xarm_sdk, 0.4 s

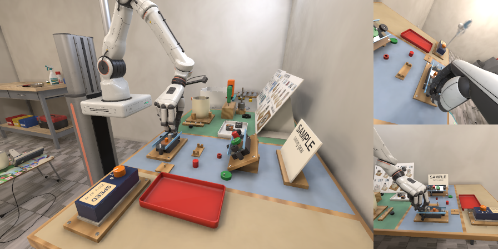R 489 -158 64, 0 -1 -100, -18 -98 1, 10, tips 15 49 175, 33 83 177, 9 80 176, -14 58 81, -31 59 74. Base. Camera 775 -805 340, -31 89 -34, 95 32 -3
arm.set_servo_cartesian([488.5, -157.7, 64.3, 179.7, -0.1, -10.4])
arm.set_gripper_position(65)
arm.move_thumb(15.4, 49.4, 174.9)
arm.move_index(33.4, 82.5, 177.1)
arm.move_middle(8.7, 79.8, 175.9)
arm.move_ring(-14.3, 58.4, 81.3)
arm.move_little(-30.6, 58.5, 74.0)
base.move(0.0, 0.0, 0.0)

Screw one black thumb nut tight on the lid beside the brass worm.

arm.set_servo_cartesian([489.1, -157.2, 64.5, 180.0, -0.1, -27.9])
arm.set_gripper_position(0)
arm.move_thumb(30.0, 95.4, 152.9)
arm.move_index(29.0, 59.3, 167.2)
arm.move_middle(7.0, 60.8, 166.6)
arm.move_ring(-14.5, 59.7, 79.5)
arm.move_little(-30.3, 59.0, 72.3)
